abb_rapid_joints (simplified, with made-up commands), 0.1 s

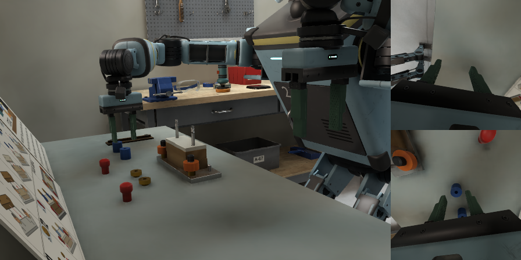R joints 126 30 -99 77 96 -86 -43, 606 -195 65, -1 0 -100, 100 -1 -1, 44. L joints 131 71 -84 113 -80 103 -47, 445 373 167, 0 0 -100, 100 -1 0, 65. Torso joints 361. Base. Camera 864 785 290, -43 -88 -21, -89 45 -5
T_ROB_R: MoveAbsJ [125.7,30.4,-98.6,77.2,96.1,-85.7,-43.5], v10, fine, tool0;
T_ROB_R: g_MoveTo 43.6;
T_ROB_L: MoveAbsJ [131.0,70.7,-84.2,112.5,-80.2,103.2,-47.1], v10, fine, tool0;
T_ROB_L: g_MoveTo 65.1;
Set_torso [360.9];
Set_base [0.0,0.0,0.0];

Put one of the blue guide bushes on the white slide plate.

T_ROB_R: MoveAbsJ [125.4,30.4,-98.6,77.1,95.9,-85.5,-43.5], v20, fine, tool0;
T_ROB_L: MoveAbsJ [131.1,70.6,-84.3,112.5,-80.2,103.2,-47.0], v10, fine, tool0;
